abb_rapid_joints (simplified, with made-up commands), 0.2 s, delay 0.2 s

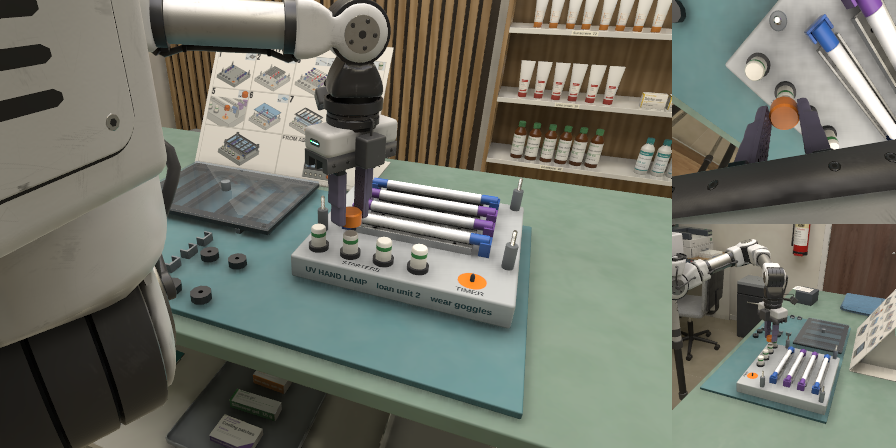R joints -60 106 85 119 74 86 62, 657 -6 117, 0 1 -100, 86 -51 0, 29. Torso joints 620. Base. Camera 145 -184 394, 82 32 -48, 36 -93 1
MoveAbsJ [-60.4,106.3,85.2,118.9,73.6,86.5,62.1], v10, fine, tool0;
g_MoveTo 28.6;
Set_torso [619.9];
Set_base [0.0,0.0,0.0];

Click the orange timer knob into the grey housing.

MoveAbsJ [-45.7,107.7,86.8,116.4,72.8,84.9,50.2], v300, fine, tool0;
g_MoveTo 0.0;
Set_base [0.0,0.1,0.0];
